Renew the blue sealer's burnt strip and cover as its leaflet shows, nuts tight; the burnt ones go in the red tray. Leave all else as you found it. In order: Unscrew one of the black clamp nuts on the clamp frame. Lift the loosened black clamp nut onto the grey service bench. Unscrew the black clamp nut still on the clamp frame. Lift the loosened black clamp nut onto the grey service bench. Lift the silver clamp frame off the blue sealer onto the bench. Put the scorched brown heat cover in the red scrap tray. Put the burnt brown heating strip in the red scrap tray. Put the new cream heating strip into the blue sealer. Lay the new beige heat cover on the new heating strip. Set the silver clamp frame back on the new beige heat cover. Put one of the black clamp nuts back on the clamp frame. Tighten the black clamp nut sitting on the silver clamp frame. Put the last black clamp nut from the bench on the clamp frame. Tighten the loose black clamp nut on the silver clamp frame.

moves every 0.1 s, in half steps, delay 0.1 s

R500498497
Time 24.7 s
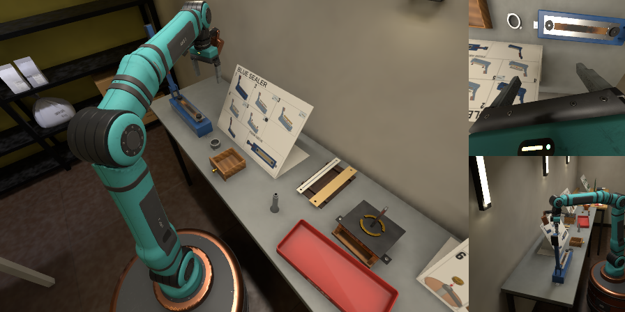C547 R462617472500600500420500560110

E492497
E471489
E439477
E405464
E374452
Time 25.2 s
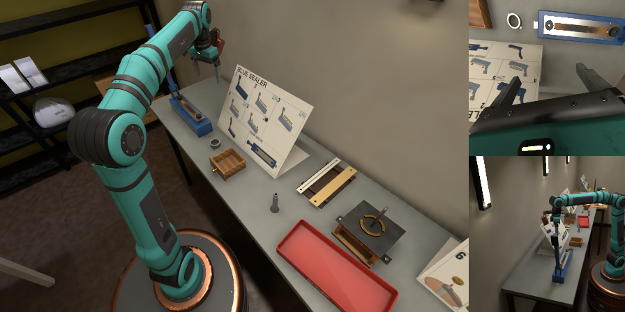C547 R462617472500600500420500560110

E352444
E340439
E340439
E352444
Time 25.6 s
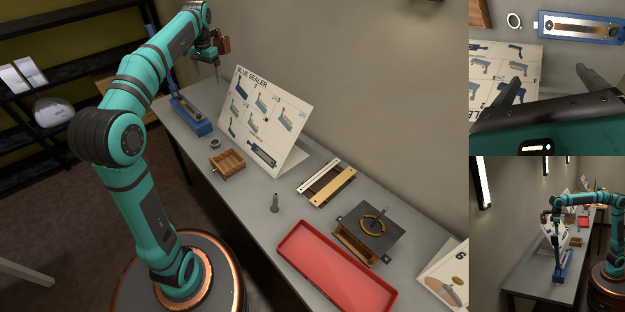C547 R462617472500600500420500560110

E374452
E406464
E442478
hold
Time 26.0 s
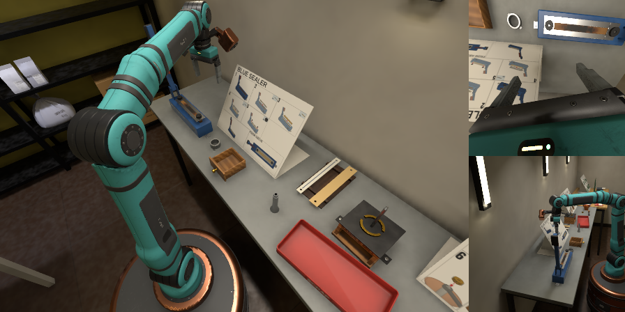C547 R462617472500600500420500560110

hold
hold
hold
hold
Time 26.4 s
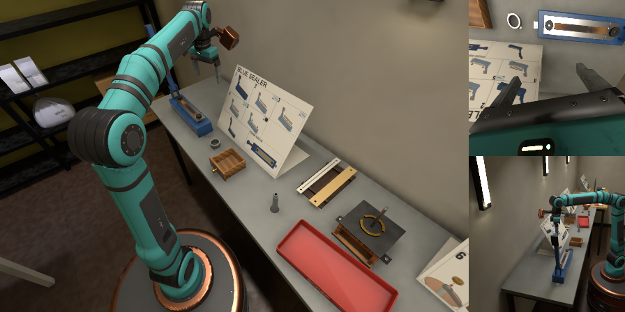C547 R462617472500600500420500560110

hold
E500502
E503519
E507548
E512582
E515607
E516613
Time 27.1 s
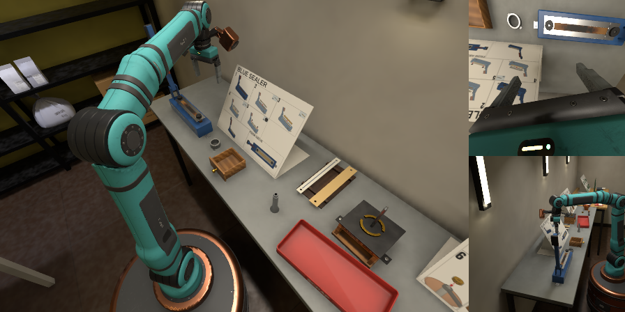C547 R462617472500600500420500560110

E514599
E510566
hold
hold
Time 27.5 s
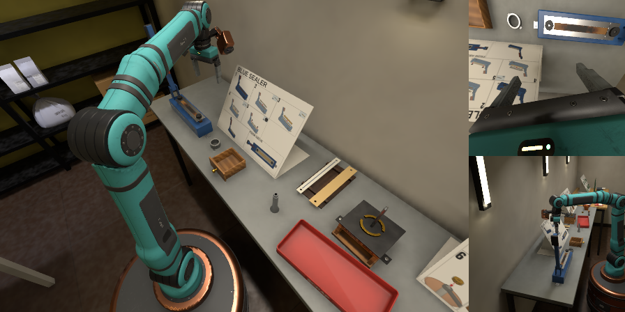C547 R462617472500600500420500560110

hold
hold
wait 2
E501501
E515500
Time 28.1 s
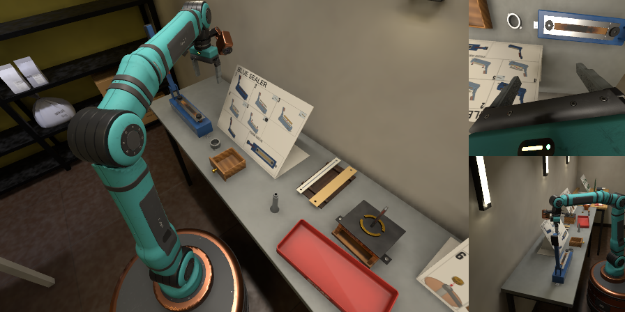C547 R462617472500600500420500560110

E543500
E578500
E611500
E632500
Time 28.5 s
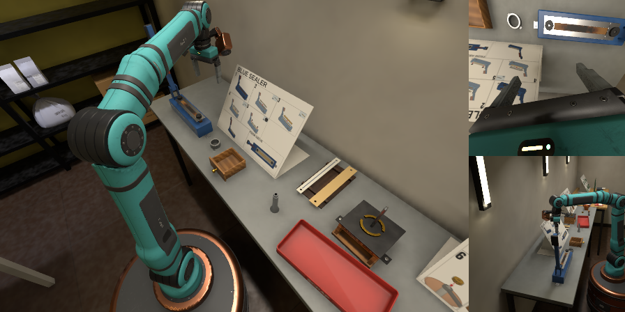C547 R462617472500600500420500560110

E637500
E625500
E597500
E560500
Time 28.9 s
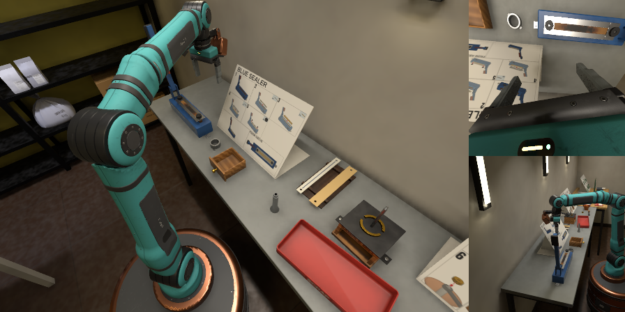C547 R462617472500600500420500560110

hold
hold
hold
hold
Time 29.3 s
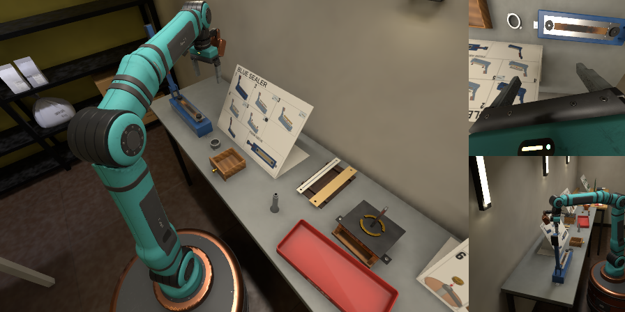C547 R462617472500600500420500560110

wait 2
R507500480500514500460
R516504458500532500460
R531510426500560500460
R543514399500584500460
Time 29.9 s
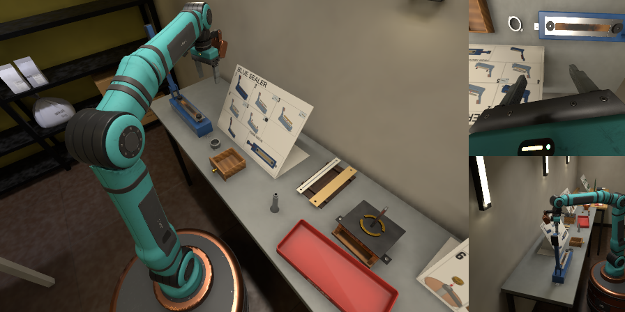C547 R463617469500600500426500567074

R551520377500602500500
R557522363500614500500
R558522357501620498500
R561524356501622498500
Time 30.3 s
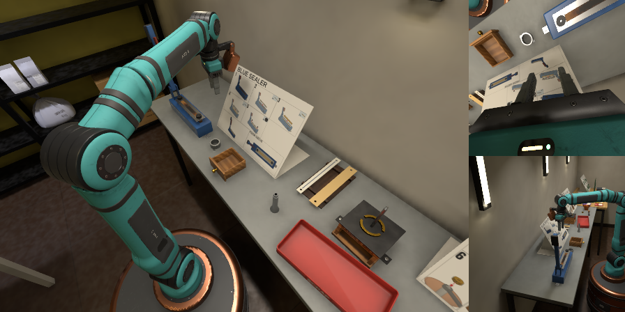C547 R469620454499600500462500593044

R560524354500622498500
R561524354498622500500
R560524353498622500500
R561524355498622501500
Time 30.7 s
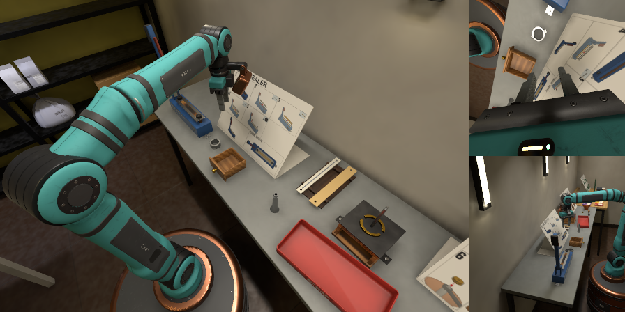C547 R480625429499600501534499594044

R559524355497622499500
R559524355499622498500
R560524354499622499500
R560524354498622499500
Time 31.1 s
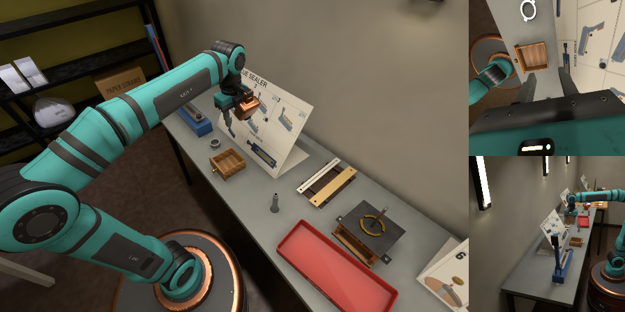C547 R489629407499600501584500555044

R558524359498620499500
R555524367498612499500
R546518388498594500500
R536514413496572500500
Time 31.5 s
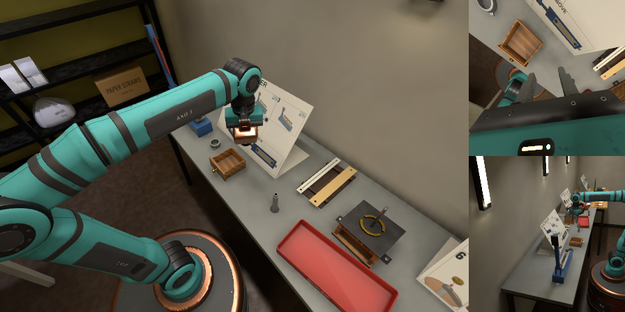C547 R498633386500600501600500495044

R522506445496546500500
hold
hold
R501500496499502498500
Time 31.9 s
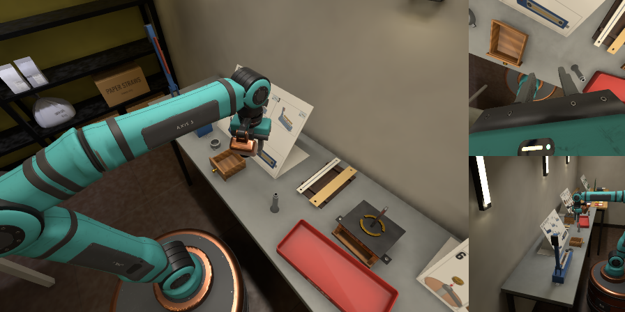C547 R501634378499600500595501470044

hold
hold
R497498499
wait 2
R497496497
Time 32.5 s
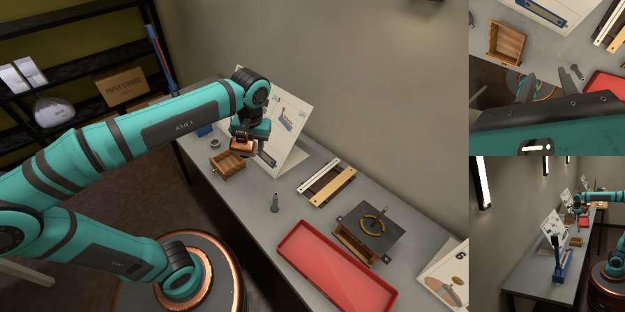C547 R502634377500600500595500469044

hold
hold
B501502500
B503509500
B506518500
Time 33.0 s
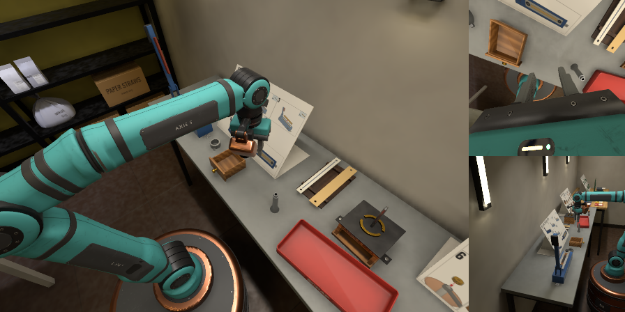C547 R501634377500600500595500469044

B509529500
B512538500
B515547500
B518554500
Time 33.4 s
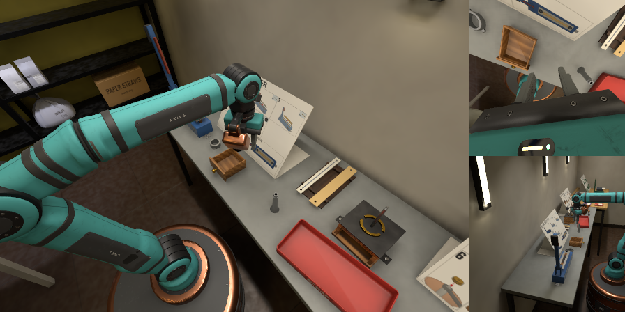C547 R497634384500600500595500470044

B520560500
B521565500
B522568500
B523570500
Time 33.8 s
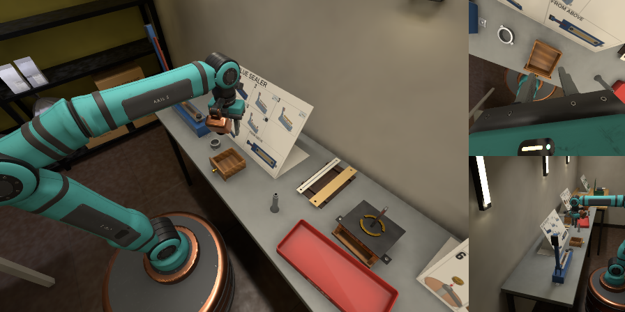C547 R481634406500600500595500469044

R497496499 B523571500
B522570500
B521566500
B520561500
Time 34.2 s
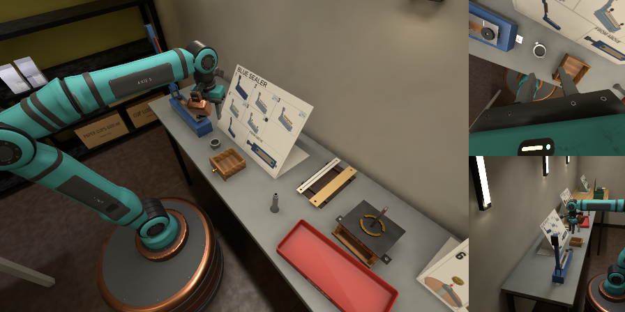C547 R466634428500600500595500469044

B518556500
B516549500
B513541500
B511532500
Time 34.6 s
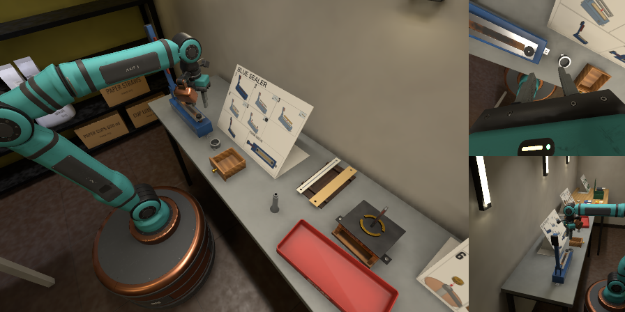C547 R450634450500600500595500469044

B507522500
B504512500
hold
hold
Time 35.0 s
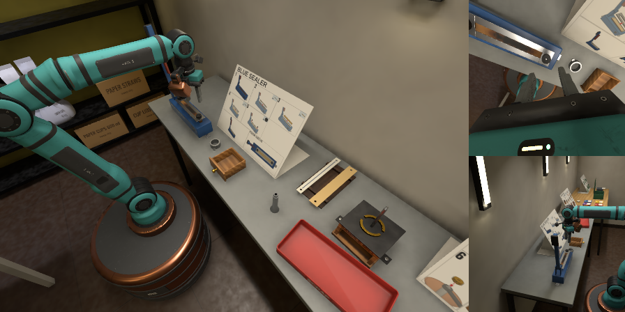C547 R444634459500600500595500469044

R499502498
R500524500
R500550500
R501586502
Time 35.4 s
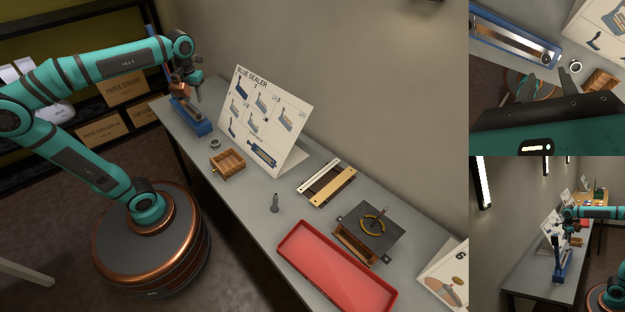C547 R444634459500600500595500469044

R501610502
R501610502
R500592500
R499556498
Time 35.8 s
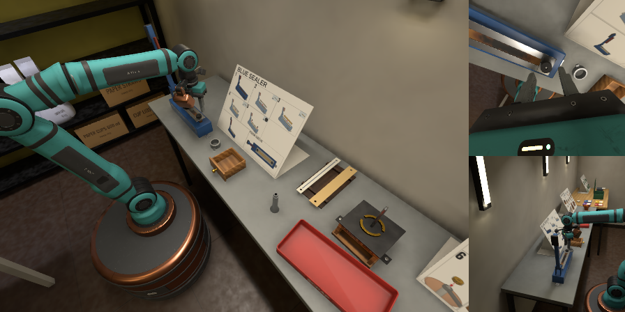C547 R445649459500600500595500470044

R497528499
hold
hold
hold
